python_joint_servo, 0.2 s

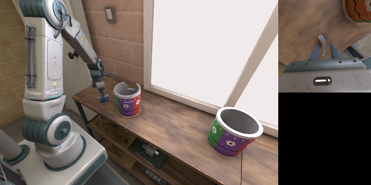R joints -23 23 6 125 -5 35 61, 410 185 60, -3 -2 -100, -48 -87 3, 38. Torso joints 461. Camera 35 -432 579, 63 50 -60, 61 -80 -2
arm.servo_j([-0.402, 0.400, 0.103, 2.174, -0.085, 0.604, 1.073])
arm.gripper.move(0.038)
torso.move(0.461)

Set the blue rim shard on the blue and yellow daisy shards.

arm.servo_j([-0.419, 0.449, 0.086, 2.184, -0.104, 0.546, 1.092])
